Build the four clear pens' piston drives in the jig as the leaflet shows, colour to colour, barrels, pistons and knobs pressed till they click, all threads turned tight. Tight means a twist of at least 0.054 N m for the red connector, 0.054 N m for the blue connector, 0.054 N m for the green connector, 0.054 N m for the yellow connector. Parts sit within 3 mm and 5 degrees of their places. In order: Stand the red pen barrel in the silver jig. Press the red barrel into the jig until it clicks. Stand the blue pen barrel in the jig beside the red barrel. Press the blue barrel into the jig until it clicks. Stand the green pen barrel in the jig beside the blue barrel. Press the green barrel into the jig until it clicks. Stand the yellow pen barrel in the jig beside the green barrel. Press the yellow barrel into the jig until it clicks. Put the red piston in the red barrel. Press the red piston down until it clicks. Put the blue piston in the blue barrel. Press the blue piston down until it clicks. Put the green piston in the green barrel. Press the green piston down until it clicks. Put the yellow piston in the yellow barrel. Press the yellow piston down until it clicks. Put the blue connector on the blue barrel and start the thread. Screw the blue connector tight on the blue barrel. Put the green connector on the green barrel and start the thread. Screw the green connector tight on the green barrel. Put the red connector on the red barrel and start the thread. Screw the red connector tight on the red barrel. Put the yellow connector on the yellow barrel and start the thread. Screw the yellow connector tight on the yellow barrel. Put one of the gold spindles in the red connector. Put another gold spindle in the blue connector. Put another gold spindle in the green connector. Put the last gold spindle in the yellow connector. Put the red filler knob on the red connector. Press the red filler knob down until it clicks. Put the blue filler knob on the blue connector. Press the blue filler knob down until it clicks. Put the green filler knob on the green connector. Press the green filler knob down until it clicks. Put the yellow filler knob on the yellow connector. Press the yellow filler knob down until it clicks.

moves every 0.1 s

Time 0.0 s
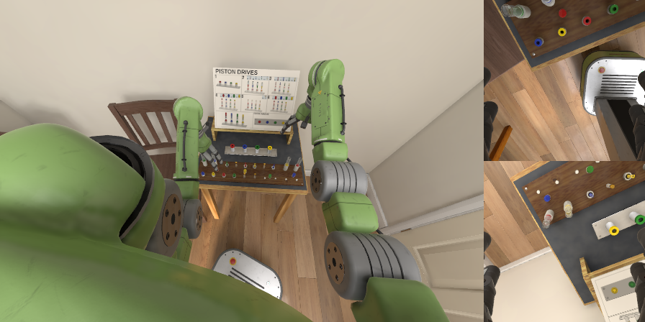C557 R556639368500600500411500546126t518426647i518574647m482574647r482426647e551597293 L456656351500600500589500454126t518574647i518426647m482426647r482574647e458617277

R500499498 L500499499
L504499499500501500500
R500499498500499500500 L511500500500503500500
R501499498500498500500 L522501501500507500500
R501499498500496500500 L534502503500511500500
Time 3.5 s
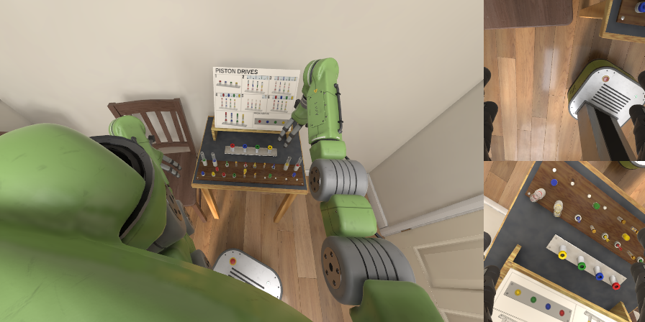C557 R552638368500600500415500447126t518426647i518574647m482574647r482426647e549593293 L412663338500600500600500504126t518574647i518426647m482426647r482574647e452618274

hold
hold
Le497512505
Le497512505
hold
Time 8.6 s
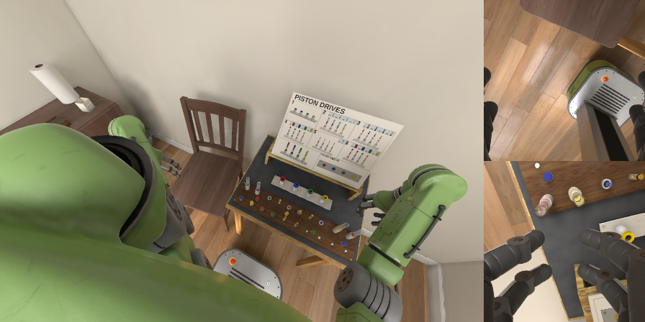C557 R611663293499600501427499568025t518476646i518518646m482518646r482482646e564627238 L411663338500600500600500505126t518574647i518426647m482426647r482574647e451619275

R514530480499519499500t500505499i500494498m500494498r500506498
R509526486500519500500t500500501i500509502m500509502r500492502
R505520492500516500500i500506501m500506501r500494501
R502514495500512500500
R501509498500506499500
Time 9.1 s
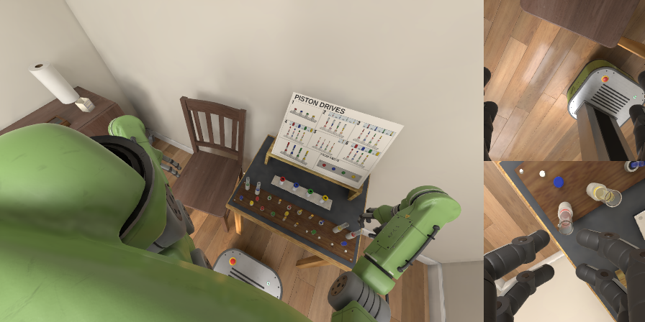C557 R616676286499600500451499587023t518480646i518519646m482519646r482481646e564637235 L411663338500600500600500505126t518574647i518426647m482426647r482574647e451619275

R500505499
R499502499500500500500
hold
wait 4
R500500500
hold
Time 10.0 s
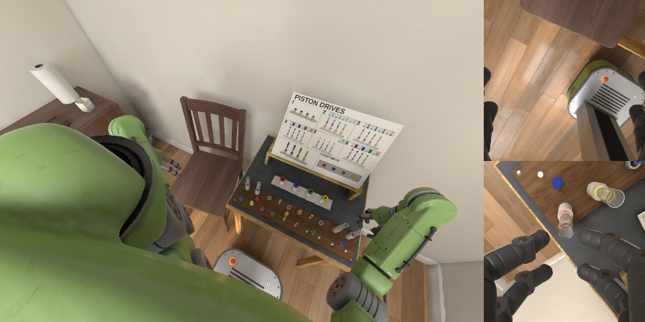C557 R616677286500600500452500588024t518480646i518520646m482520646r482480646e564638235 L411663338500600500600500505126t518574647i518426647m482426647r482574647e451619275

R499499500
hold
hold
R500508500
R500515500
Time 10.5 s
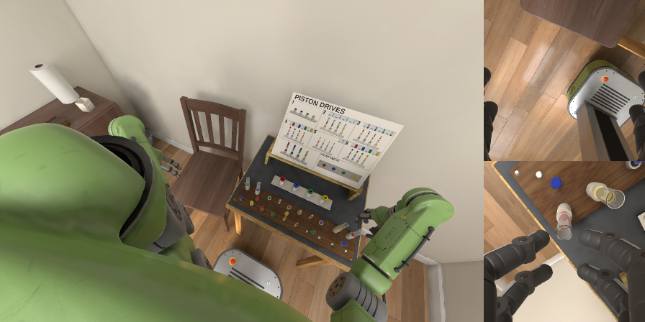C557 R616680287500600500452500588024t518480646i518520646m482520646r482480646e564638235 L411663338500600500600500505126t518574647i518426647m482426647r482574647e451619275

R500514500
R500508500t500502500i500498500m500498500r500502500
R500504499t500504500i500496500m500496500r500504500
R500502498
R500501499t500504500i500496500m500496500r500504500
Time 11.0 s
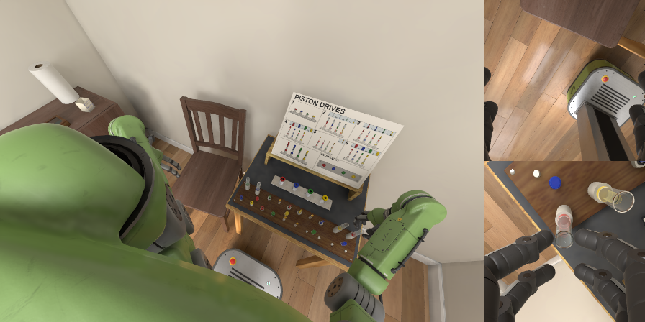C557 R616683287500600500452500588017t518483646i518517646m482517646r482483646e563640234 L411663338500600500600500505126t518574647i518426647m482426647r482574647e451619275

Rt500504500i500496500m500496500r500504500
Rt500504500i500496500m500496500r500504500
Rt500504500i500496500m500496500r500504500
Rt500499500i500501500m500496500r500504500
Rm500496500r500504500
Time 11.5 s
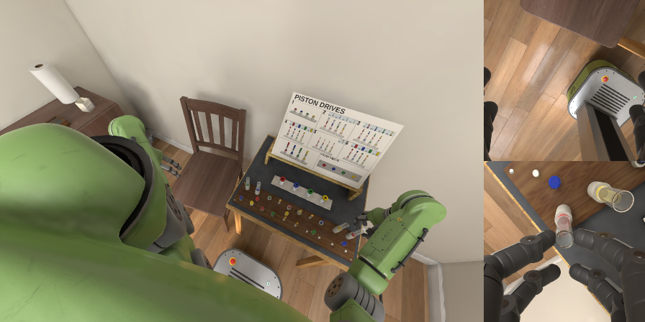C557 R616683287500600500452500588013t518486647i518515647m482511646r482489646e563640234 L411663338500600500600500505126t518574647i518426647m482426647r482574647e451619275

Rm500496501r500504501
Rm500496500r500504500
Rm500495500r500505500
Rt500502499i500497499m500497498r500503498
Rt500502500i500498500m500498500r500502500
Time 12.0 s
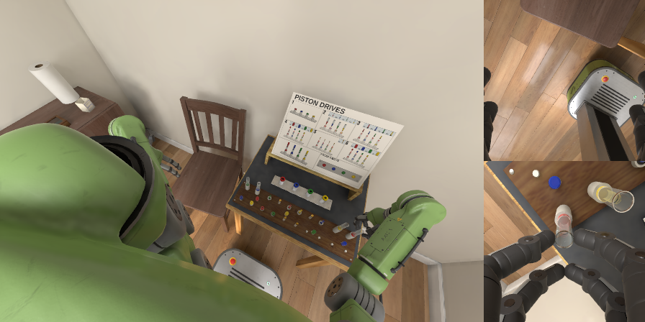C557 R616683287500600500452500588014t518485646i518515646m482507646r482493646e563640234 L411663338500600500600500505126t518574647i518426647m482426647r482574647e451619275

Rt500505500i500495500m500497500r500503500
R499498499t500501500i500498499m500497499r500503499
R499493499t500505497i500491496m500491495r500509495
R500485499t500509495i500485493m500485492r500515492
R501474499t500510495i500484493m500484492r500516492
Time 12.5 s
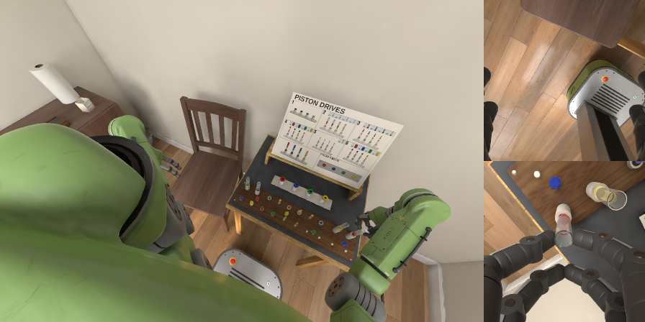C557 R616679287500600500452500588010t518487646i518513646m482506646r482494646e563639234 L411663338500600500600500505126t518574647i518426647m482426647r482574647e451619275

R500467500t500510496
R496467507
R491470517
R484476528
R477481538
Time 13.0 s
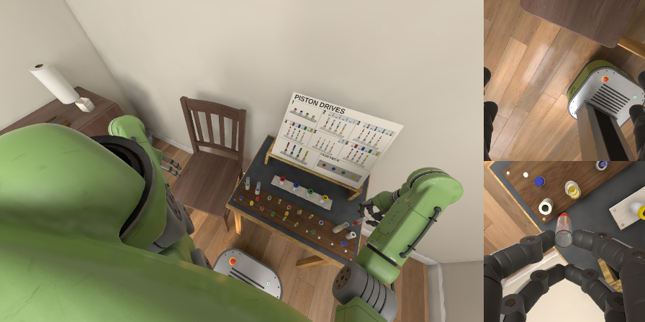C557 R611664296500600500452500588010t518487646i518513646m482505646r482495646e565630240 L411663338500600500600500505126t518574647i518426647m482426647r482574647e451619275

R471487542
R466492541
R463496539
R461498537
R459501536
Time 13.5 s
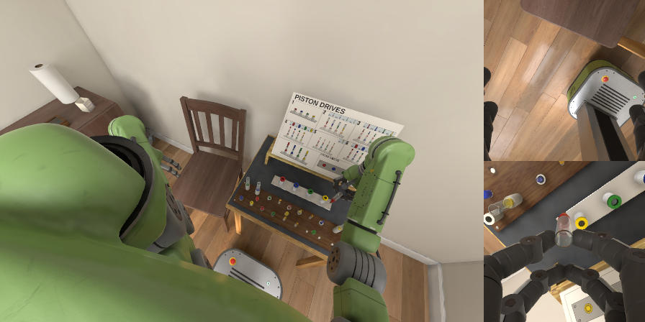C557 R594661316500600500452500588010t518487646i518513646m482505646r482495646e562626251 L411663338500600500600500505126t518574647i518426647m482426647r482574647e451619274

R458502534
R457504533
R457505532
R457507532
R458508531
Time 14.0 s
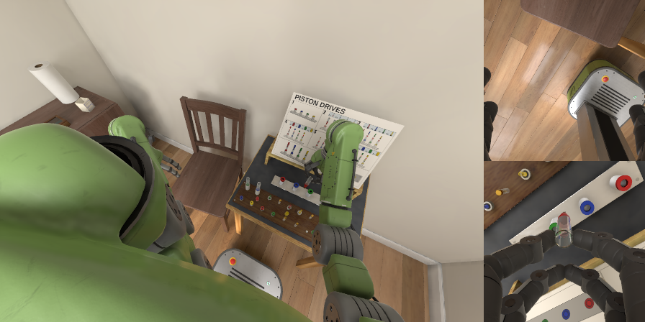C557 R571664334500600499452501588010t518487646i518513646m482505646r482495646e556628263 L411663338500600500600500505126t518574647i518426647m482426647r482574647e451619274

R460509530501500500500
R464509528
R471510524
R479510519
R486509512
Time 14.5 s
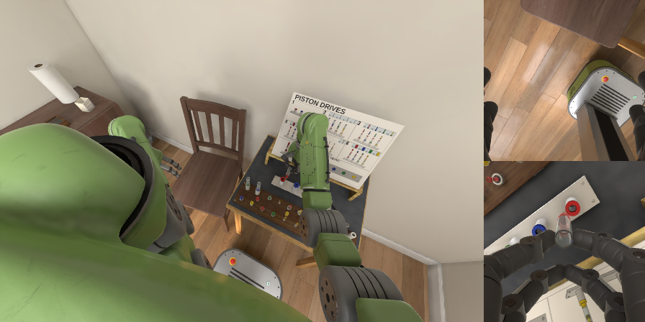C557 R552670349501600499452501588010t518487646i518513646m482505646r482495646e549626274 L412663338500600500600500505126t518574647i518426647m482426647r482574647e452619274

R492508507
R496506503t500508497i500488496m500487494r500513494
R499504500t500505499i500493498m500492497r500508497
R501502499t500503499i500495499m500494498r500506498
hold
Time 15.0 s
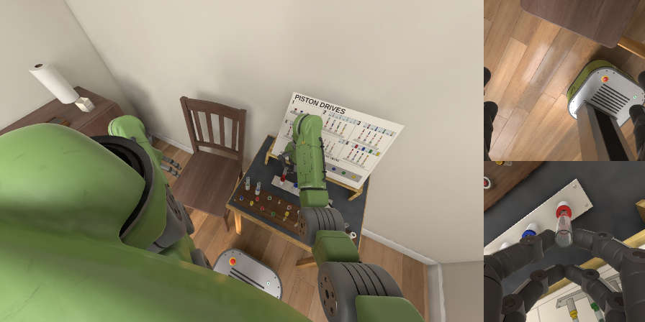C557 R550673351500600500452500588011t518486646i518514646m482506646r482494646e548626275 L411663338500600500600500505126t518574647i518426647m482426647r482574647e451619274

Rt500504498i500494498m500493497r500507497
Rt500505498i500493497
hold
Ri500492497m500491496r500509496
Rt500506498
hold
R501499498
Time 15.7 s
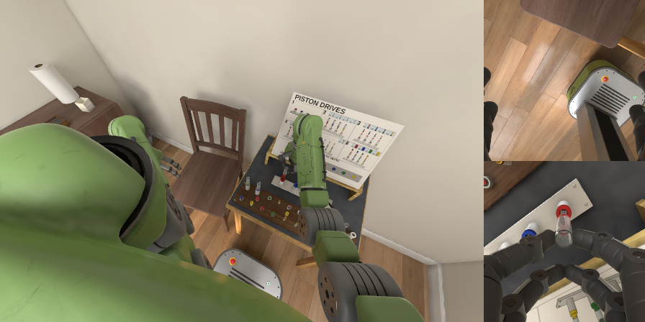C557 R550673351500600500452500588011t518487646i518514646m482506646r482494646e548626275 L411663338500600500600500505126t518574647i518426647m482426647r482574647e451619274

hold
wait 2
R501503499
R502507500
R502510499
R501511499
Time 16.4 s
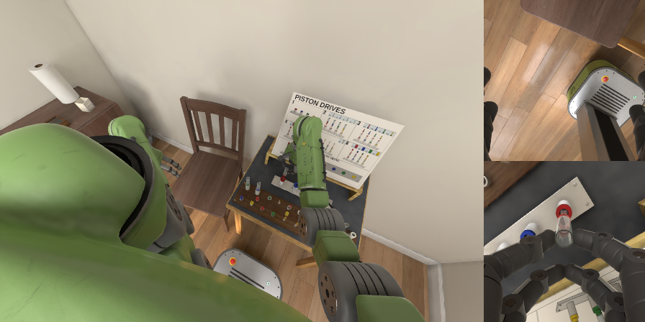C557 R551675351500600500452500588011t518487646i518514646m482506646r482494646e548626275 L411663338500600500600500505126t518574647i518426647m482426647r482574647e452619274

R501511499
R501509499
R501507498t500506498i500491497m500490496r500510496
Rt500505498i500493497m500492496r500508496
R501503498t500502500i500498500m500497499r500503499
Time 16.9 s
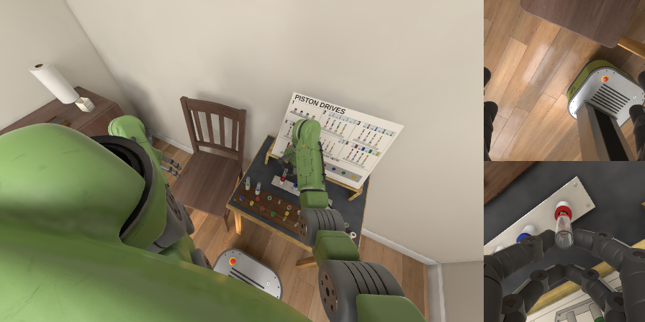C557 R551679352500600500452500588010t518487646i518513646m482506646r482494646e549627275 L412663338500600500600500505126t518574647i518426647m482426647r482574647e452619275

R501501498t500499500i500501500m500501500r500499500
R501500498t500498500i500501500m500502500r500498500
Rt500497500i500502500m500502500r500498500
Rt500497500i500503500m500502500r500498500
Rt500495500i500505500m500506500r500494500
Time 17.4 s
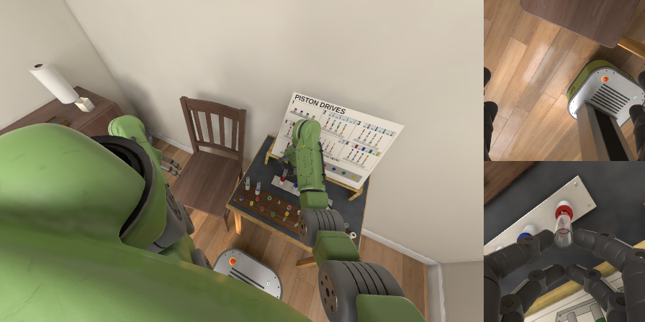C557 R551679351500600500452500588015t518484646i518516646m482508647r482492647e548627274 L411663338500600500600500505126t518574647i518426647m482426647r482574647e451619274

Rt500497500i500503500m500510500r500490500
Rt500499501i500501501
hold
Rt500501500
hold
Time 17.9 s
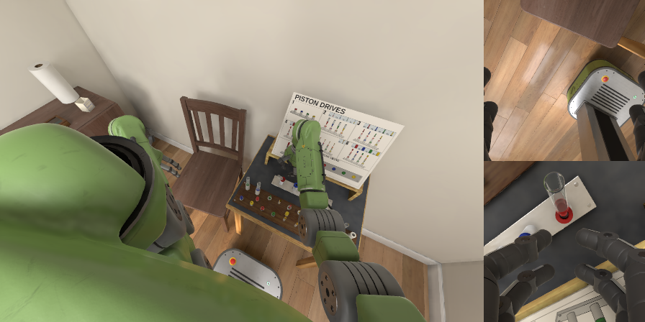C557 R551679351500600500452500588020t518482647i518518647m482518647r482482647e548627274 L411663338500600500600500505126t518574647i518426647m482426647r482574647e451619274

R500496497
R500489495
R500486495t500504500i500494500m500495500r500505500
R500487497
R501490498t500504500i500494500m500495500r500505500
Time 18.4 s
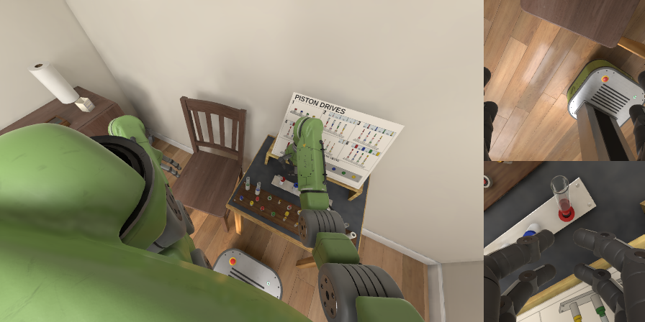C557 R551674350500600500452500588013t518485646i518515647m482515647r482485647e548627274 L411663338500600500600500505126t518574647i518426647m482426647r482574647e451619274

Rt500504501i500494500m500495500r500505500
R501498499t500504501i500494500m500495500r500505500
Rt500505500i500494500m500495500r500505500
R500502499t500506500i500494500m500495500r500505500
R500505499t500506500m500495500r500505500
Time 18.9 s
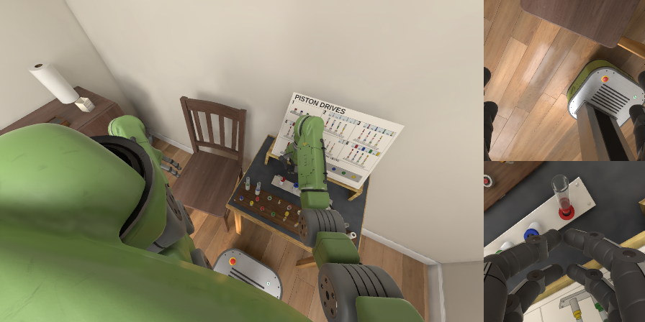C557 R551673350500600500452500588000t518491647i518507647m482509647r482491647e548626274 L411663338500600500600500505126t518574647i518426647m482426647r482574647e451619274

R500508498t500505498i500492497m500493497r500507497
R500509498t500518490i500474484m500475486r500525486
R500510498t500514493i500480489m500481490r500519490
R501509499t500506498i500491496m500492497r500508497
R501509498t500503499i500495498m500496499r500504499
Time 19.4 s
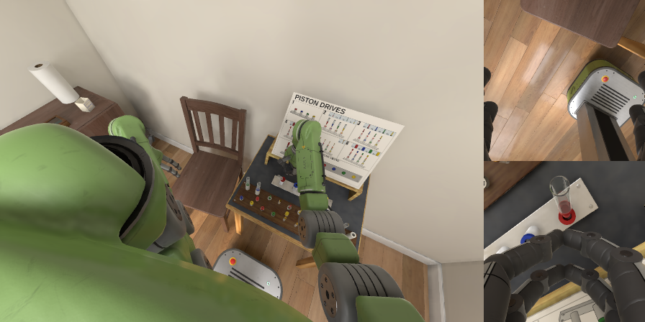C557 R551679350500600500452500588000t518494647i518505647m482505646r482495646e548627274 L411663338500600500600500505126t518574647i518426647m482426647r482574647e451619274

R501508498t500503498
R501507497t500503498i500495498
R501506497
R501506497
R501506498i500495497
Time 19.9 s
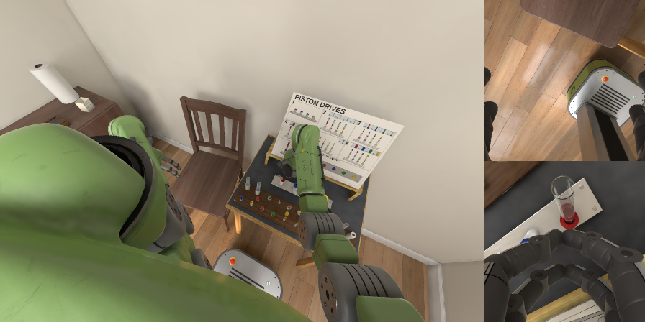C557 R552682349500600500452500588000t518493647i518505647m482506647r482494647e548629272 L411663338500600500600500505126t518574647i518426647m482426647r482574647e451619274

R500506498t500503498m500496497
R500504498r500504497
R501502498i500496498m500496498r500504498
Rr500504498
hold
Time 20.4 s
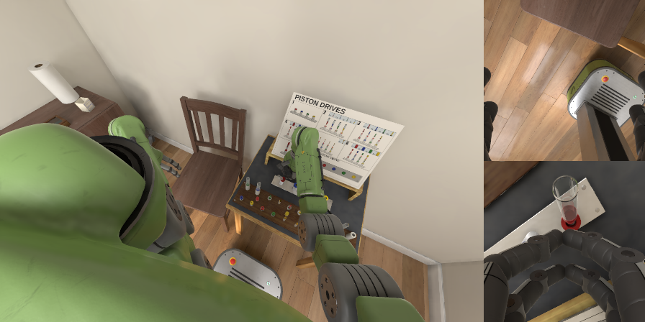C557 R552685349500600500452500588000t518493646i518505646m482507646r482494646e549629272 L411663338500600500600500505126t518574647i518426647m482426647r482574647e451619274

hold
R500494499t500501499i500498499m500498499r500502499
R501488500t500494500i500506500m500505500r500495500
R499481499503500497500t500487500i500514500m500513500r500487500
R496478496505500493500t500486500i500516500m500515500r500485500
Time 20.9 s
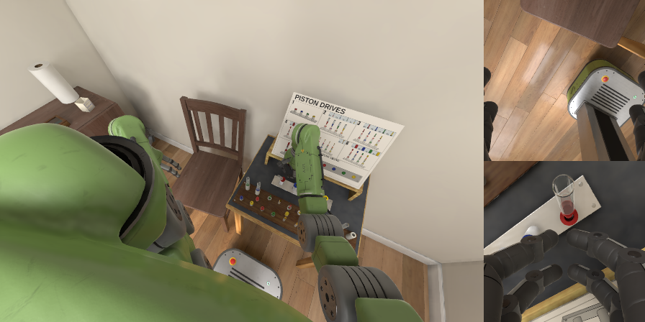C557 R551679349503600503452499588012t518485646i518513646m482513646r482487646e548629271 L411663338500600500600500505126t518574647i518426647m482426647r482574647e451619274

R490478493508500489500
R486480490509500487500t500496500m500506500
R482485488510500485500i500502500r500498500
R480491487511500485500t500501500m500500501
R478497486511500485500i500499500m500499500r500501500
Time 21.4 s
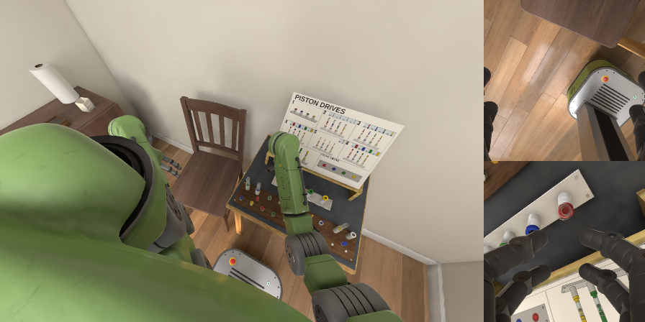C557 R545672345525595519451495587027t518478646i518522646m482522646r482478646e540636261 L412663338500600500600500505126t518574647i518426647m482426647r482574647e452619274

R479501487510500486500
R487504492507500490500t500501501m500499500
R496504497505500494500i500499500m500499500
R501503500
hold
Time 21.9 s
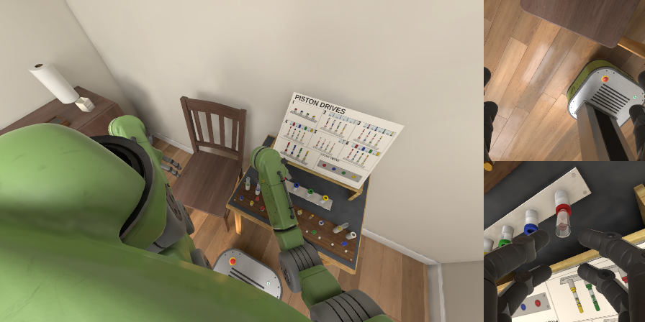C557 R539673343540587530450493587025t518480647i518520646m482520646r482479646e536640253 L412663338500600500600500505126t518574647i518426647m482426647r482574647e452619274

R501500499500500500500
hold
hold
R503505500
R505511501500500499500
R506512502
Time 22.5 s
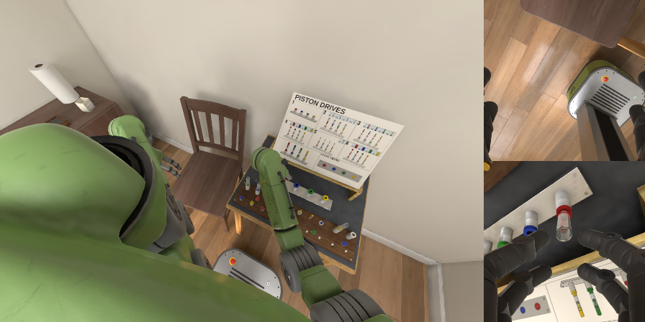C557 R540675343540586530450493587024t518480647i518520646m482520646r482479646e536641253 L412663338500600500600500505126t518574647i518426647m482426647r482574647e452619274

R505509502t500504499i500498500m500498500r500502500
R504506501t500506499i500496500m500495500r500504500
R502503500t500505500
Rt500504500i500496500m500495500r500504500
Rt500504500i500496500m500495500r500504500
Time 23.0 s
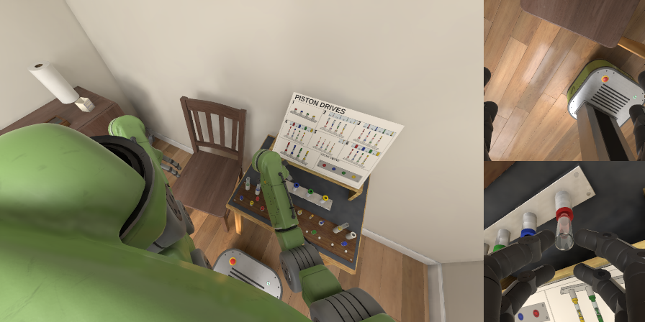C557 R542679344541586530450493587015t518485646i518517646m482516646r482483646e536641253 L412663338500600500600500505126t518574647i518426647m482426647r482574647e452619274

Rt500505500i500496500m500495500r500504500
Rt500502500i500499500m500495500r500504500
Rt500499500i500501500m500495500r500504500
Rm500495500r500504501
R501500499m500495500r500504501
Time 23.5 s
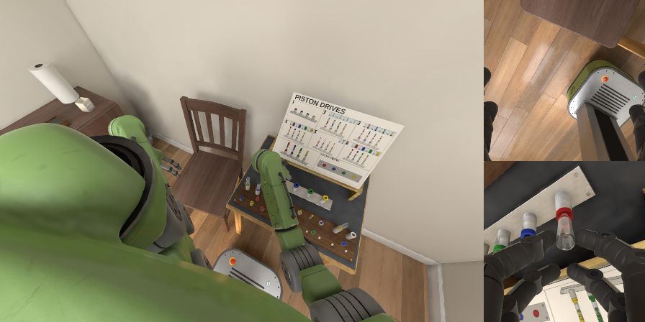C557 R542679344541586530450493587014t518486647i518517647m482509647r482488646e537641253 L412663338500600500600500505126t518574647i518426647m482426647r482574647e452619274

Rm500495500r500504500
Rr500506500
Rt500503499i500496498m500497498r500504498
Rt500503500i500497500m500498500r500503500
R500497499500500501500t500505500i500495500r500504499
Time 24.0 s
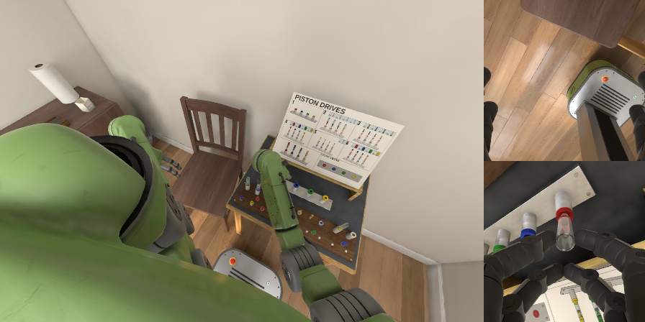C557 R542679344541586530450493587012t518487647i518516646m482506647r482492647e537641253 L412663338500600500600500505126t518574647i518426647m482426647r482574647e452619274

R500495499499500502500t500503499i500496499m500494498r500506498
R503492500497500505500t500507497i500489495m500488494r500513494
R506491503494500508500t500510494i500483491m500482490r500518490
R509490506491500511500i500484493
R511490507490500514500t500512495i500484494m500482491r500518491
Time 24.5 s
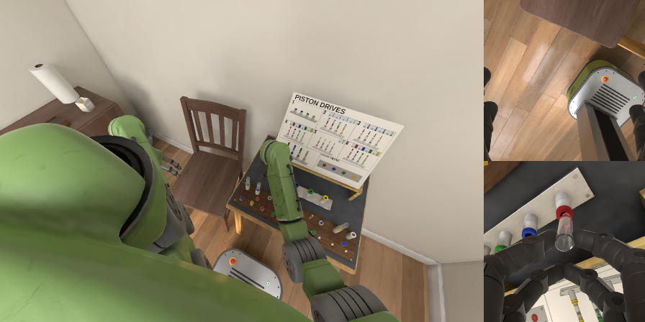C557 R544675346530593522451495587010t518488646i518514645m482504646r482494646e539638259 L412663338500600500600500505126t518574647i518426647m482426647r482574647e452619274

R514491509489500515500
R515493509489500515500
R514496509490500514500
R512498507491500513500
R509498504494500509500
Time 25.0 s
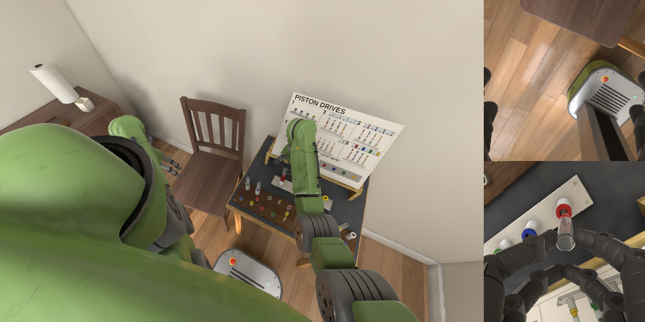C557 R550673350505600503452499588009t518489646i518514646m482504647r482494646e546628273 L411663338500600500600500505126t518574647i518426647m482426647r482574647e451619274

R505498502497500505500
R502499500499500503500
hold
hold
hold
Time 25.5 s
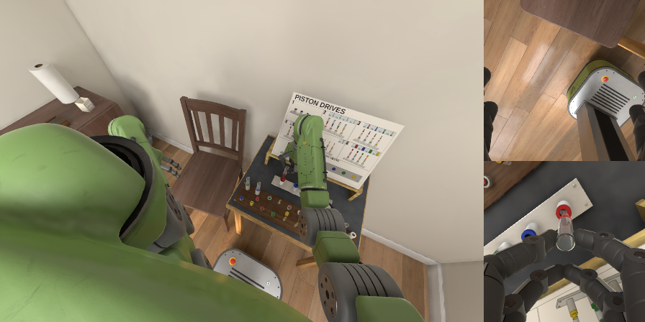C557 R551673351500600500452499588009t518489646i518514646m482504647r482494646e548626275 L411663338500600500600500505126t518574647i518426647m482426647r482574647e452619274

R501503498
R502508497
R502511497
R501512499
R500512499
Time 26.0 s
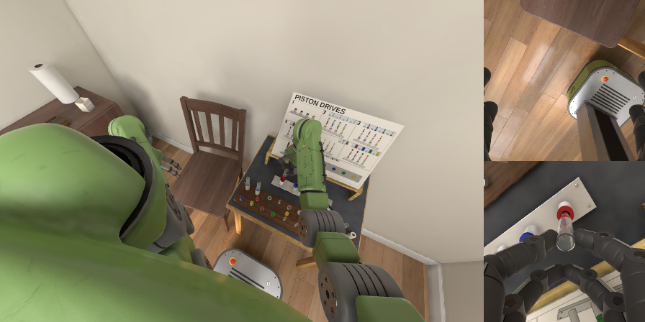C557 R551678351500600500452500588009t518489646i518514646m482504647r482494646e548627274 L411663338500600500600500505126t518574647i518426647m482426647r482574647e451619274

R500509499
R500507498
R500506498
R501506498
hold
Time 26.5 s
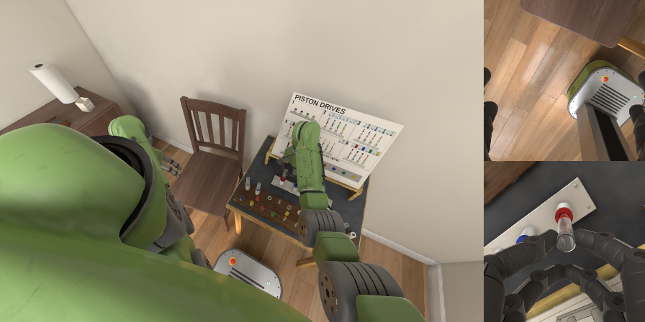C557 R551680351500600501452499588009t518489646i518515646m482504647r482494646e549627274 L412663338500600500600500505126t518574647i518426647m482426647r482574647e452619274

hold
hold
R500503496
R499504496
hold
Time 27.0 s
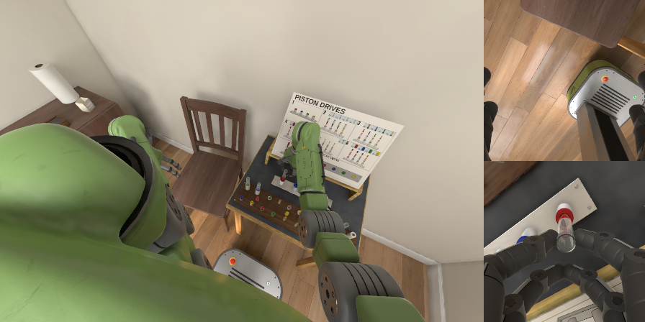C557 R551680351499600501452499588009t518489646i518515646m482504647r482494646e549628274 L412663338500600500600500505126t518574647i518426647m482426647r482574647e452619274

Rt500508497i500487495m500487494r500514494
R501501498t500503499i500496499m500495498r500505498
R501500499t500499500i500501500m500501500r500499500
R501499499t500499500i500501500m500501500r500499500
R501498499t500498500i500502500m500502500r500498500
R500495499t500498500i500502500m500502500r500498500
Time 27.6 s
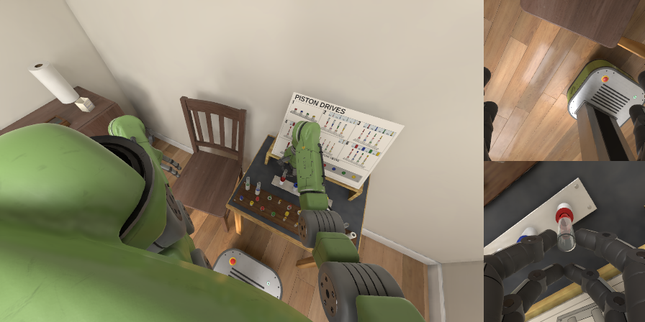C557 R551680351500600500452499588013t518487646i518517646m482506647r482492647e548627274 L412663338500600500600500505126t518574647i518426647m482426647r482574647e451619274

R500491499t500494500i500505500m500507500r500493500
R500488500t500493500i500506500m500512500r500490500
R500487500t500495500i500504500
R500490500t500499500i500501500
R500495499i500497500
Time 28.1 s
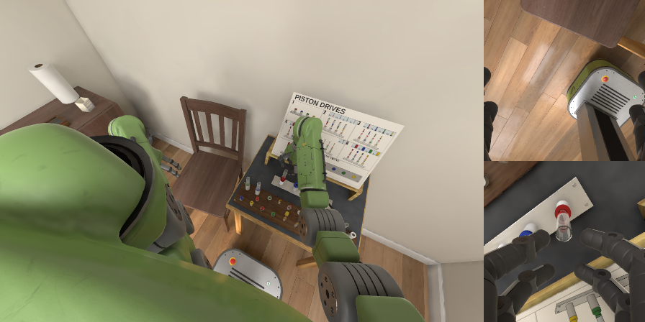C557 R551675351500600501452499588026t518480646i518522646m482518647r482482647e548626275 L411663338500600500600500505126t518574647i518426647m482426647r482574647e452619274

hold
hold
hold
R502498496t500505500i500495500m500494499r500506499
R502497494
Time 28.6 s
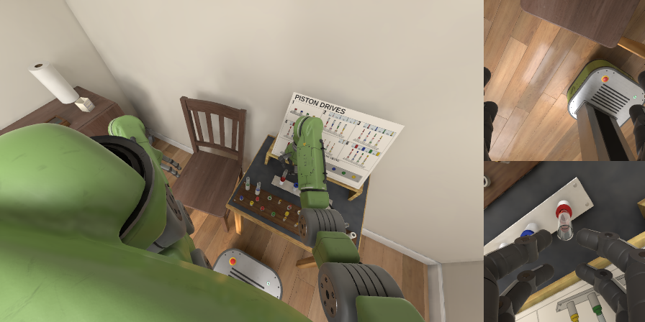C557 R551674351500600501452499588018t518483646i518517647m482517647r482483647e548626275 L411663338500600500600500505126t518574647i518426647m482426647r482574647e452619274

Ri500495500
Rt500505500i500495500m500495500r500505500
R501500499i500495500m500496500r500504500
R501501499t500505500i500495500m500496500r500504500
R500504498t500505500i500495500m500495500r500505500
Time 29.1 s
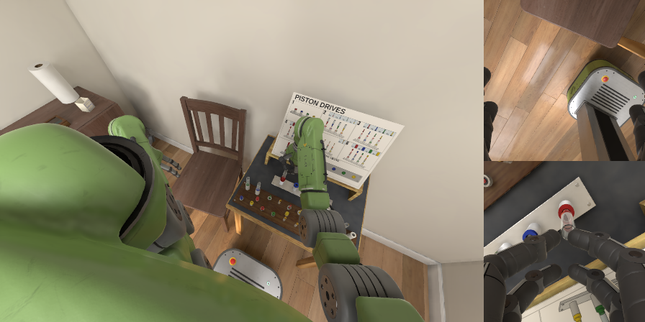C557 R551674350500600501452499588005t518490646i518511647m482511646r482489646e549627274 L411663338500600500600500505126t518574647i518426647m482426647r482574647e451619274

R500506498t500505500i500495500m500495500r500505500
R500508498t500505500i500495500m500495500r500505500
R501509498t500503499i500496499m500495498r500505498
R501511498t500511494i500486493m500485492r500516492
R501513497t500506497i500493497m500492496r500508496
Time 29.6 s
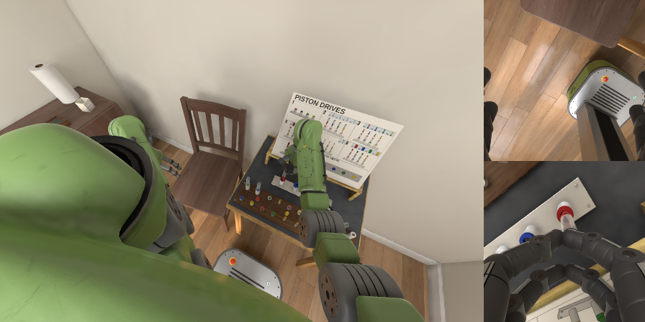C557 R551677351499600501452499588000t518493646i518504644m482506646r482494646e549627274 L412663338500600500600500505126t518574647i518426647m482426647r482574647e452619275

R501514497499500499500i500495499
R501516496i500496499
R501518494i500495499
R502518495
R501514496 L501499500
